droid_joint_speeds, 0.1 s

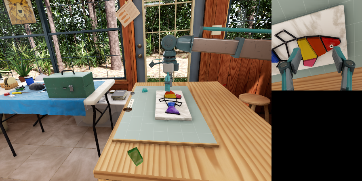R joints 21 97 146 157 0 -97 3, 759 -265 76, 0 0 -100, -40 -92 0, 62. Torso joints 603. Base. Camera 944 466 346, -1 -93 -36, -100 3 -6

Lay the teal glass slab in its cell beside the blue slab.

[0.13, -0.03, 0.118, 0.118, 0.00, 0.03, -1.14, 0.34, 0.000, 0.000, 0.000, 0.00]
